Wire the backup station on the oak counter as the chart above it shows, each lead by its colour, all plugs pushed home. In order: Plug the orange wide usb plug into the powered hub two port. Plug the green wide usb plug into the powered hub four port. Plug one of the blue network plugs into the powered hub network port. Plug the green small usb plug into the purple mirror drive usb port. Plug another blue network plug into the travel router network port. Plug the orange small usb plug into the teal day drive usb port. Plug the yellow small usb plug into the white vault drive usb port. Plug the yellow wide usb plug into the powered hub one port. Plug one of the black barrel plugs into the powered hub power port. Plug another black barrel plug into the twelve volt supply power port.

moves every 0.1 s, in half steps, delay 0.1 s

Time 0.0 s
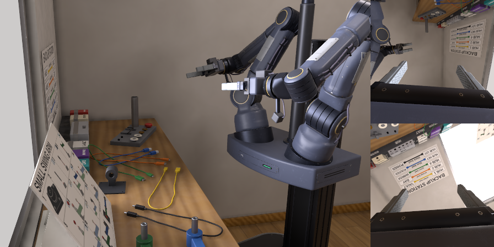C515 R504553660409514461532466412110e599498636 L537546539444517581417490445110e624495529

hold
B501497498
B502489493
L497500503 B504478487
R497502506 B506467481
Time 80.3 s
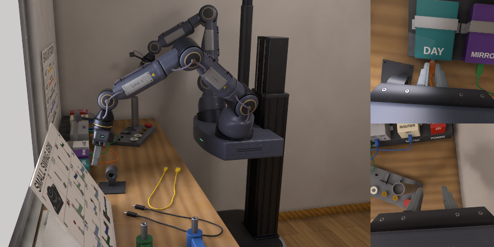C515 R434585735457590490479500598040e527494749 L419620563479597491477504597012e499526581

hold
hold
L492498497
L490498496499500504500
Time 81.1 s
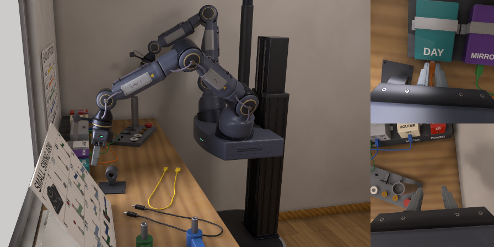C515 R434585735457590490479500598040e527494749 L418620563480598491477504597012e498527581

L480498494497500508500
L483498494
L496496499499500504500
L501496499
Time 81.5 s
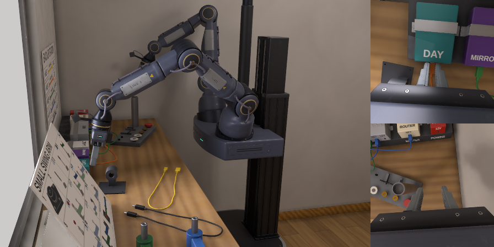C515 R434585735457590490479500598040e527494749 L417620563478597491477504597012e498527581

L503496500
hold
L500496500500500500500
hold
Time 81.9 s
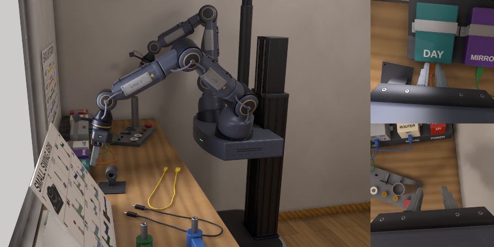C515 R434585735457590490479500598040e527494749 L417620563478597491477504597012e499526581

hold
L501496501499500501510
L503496500499500501506
hold
hold
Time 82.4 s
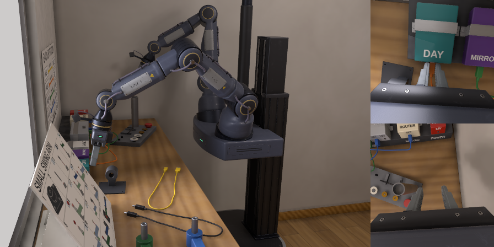C515 R434585734458590490479500598040e527494749 L417620563477597491477504597014e499526581

L501500501
hold
hold
hold
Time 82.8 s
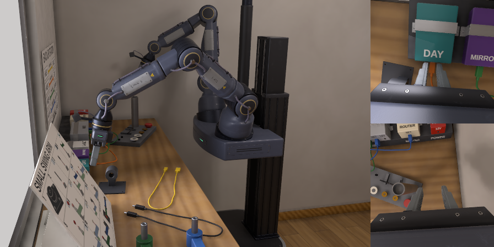C515 R434585735458590490479500598040e527494749 L417620563477597491477504597018e499526581

L504482501
L511464503500502500509
L527446507500510500500e535468493
L542440511500518500500
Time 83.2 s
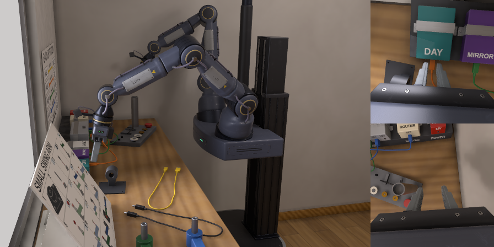C515 R434585735458590490479500598040e527494749 L419615563477597491479504598018e500524582

L558456513501536501500
L569480515503552500500
L571492514501560499500
L569496515501564499500
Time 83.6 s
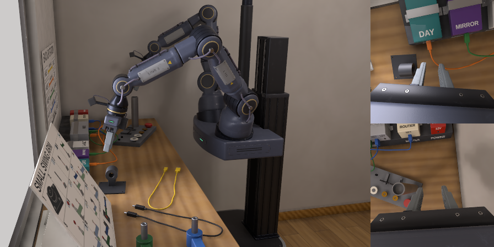C515 R434585734458590490479500598040e527493749 L434607566475597500516504599027e517514576

L569498515503564500500
L568500514503564500500
L569502515501564499500
L568504517501564499500
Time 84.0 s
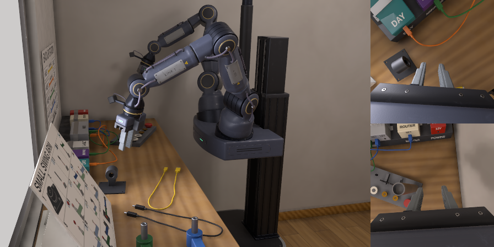C515 R434585734458590490479500598040e527493749 L449608570479597513560502580027e529512571

L567504515503564500500
L565506514503564500500
L565508514501564499500
L567512515500564500500
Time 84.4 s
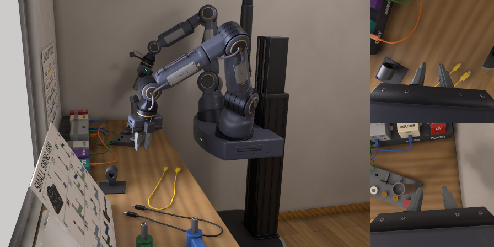C515 R434585734458590490479500598040e527493749 L463609573488597523591501542027e536512569

L567516515500564500500
L565522517501562499500
L559534517501552499500
L548542514500538497500
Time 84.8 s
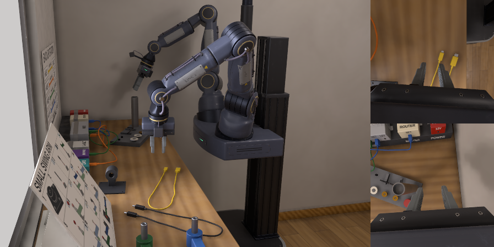C515 R434585734458590490479500598040e527494749 L477615576500597526600501499027e540513567

L528540511499524499500
L513534507500510500500
L504518504
hold
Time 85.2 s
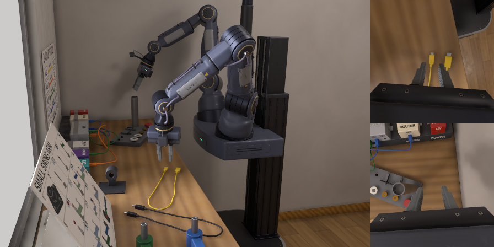C515 R434585734458590490479500598040e527494749 L480622578503597526599500488027e539515565

hold
hold
L501512504
L501524510
L501530513e489518486
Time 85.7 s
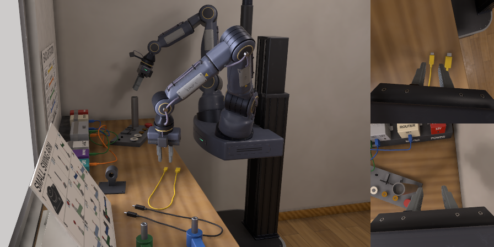C515 R434585734457590490479500598040e527494749 L481624578503597526599500488027e538516564

L500528508e490518487
L501524507e490514490
L501518504
L501514504
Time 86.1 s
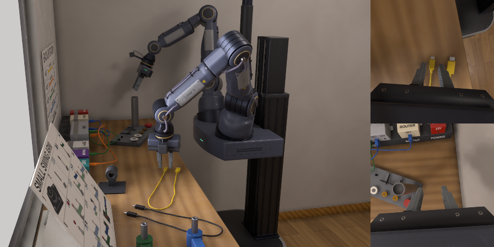C515 R434585734457590490479500598040e527493749 L480630580503597526599500488027e536520561

L500512503
L501506501
hold
L503500500500500500480
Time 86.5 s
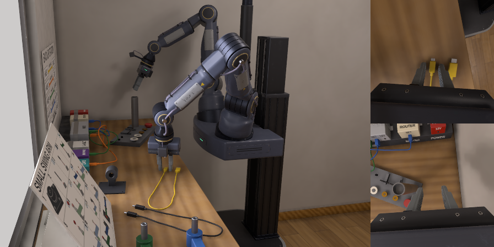C515 R434585735457590490479500598040e527494749 L480632581503597526599500488027e535521561

hold
hold
hold
hold
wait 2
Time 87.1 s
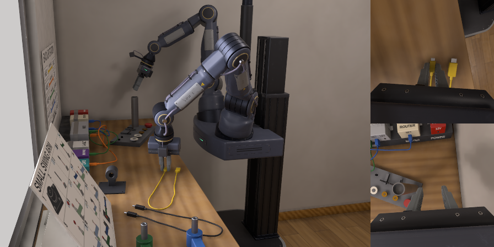C515 R434585734458590490479500598040e527494749 L480632580503597526599500488012e535521561

hold
L500484500
L496464501
L479442504499496501500
L460428506500488500500
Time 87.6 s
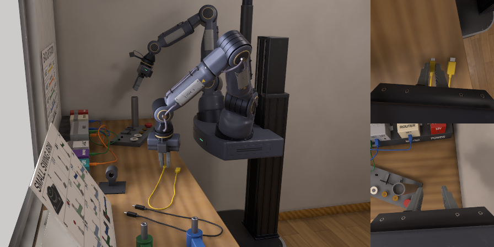C515 R434585734457590490479500598040e527494749 L478625581503597526599500489012e536517564

L445420504500474500500
L434418507500462500500
L431424507500454500500
L435432506500448500500
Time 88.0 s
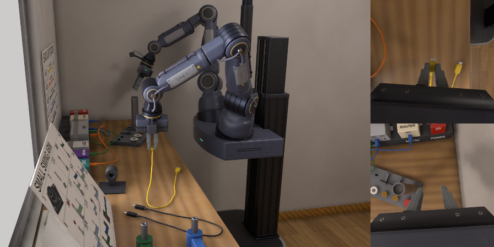C515 R434585734457590490479500598040e527494749 L466609582497597525599500511012e536513568

L436434507501446501500
L436436507501446501500
L435434506500446500500
L434434507500446500500
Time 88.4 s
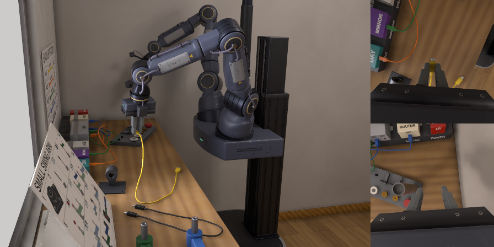C515 R434585734457590490479500598040e527494749 L450593583486597522583500555012e531509574

L435440512500446500500
L431440516499444501500
L429450523499446501500
L427462531500446500500
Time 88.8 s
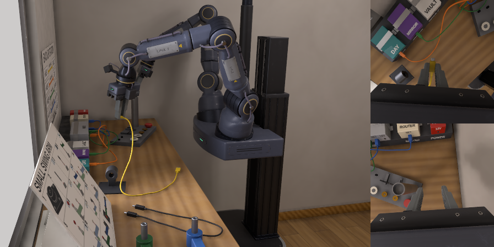C515 R434585735457590491479500598040e527494749 L434581587478597514554500584012e524508580

L431488544500446500500
L437512555500444500500
L445530561500446503500
L449540562500448503500
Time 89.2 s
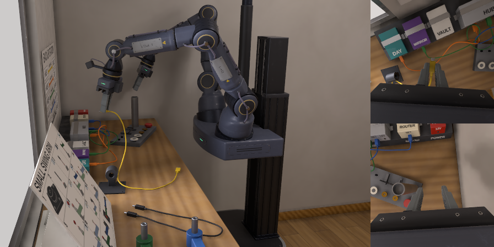C515 R434585735457590491479500598040e527494749 L421581596475597505521500598012e514509586

L451550561500450500500e437524544
L448558561500452500500
L456574552501464501500
L468588544501476501500
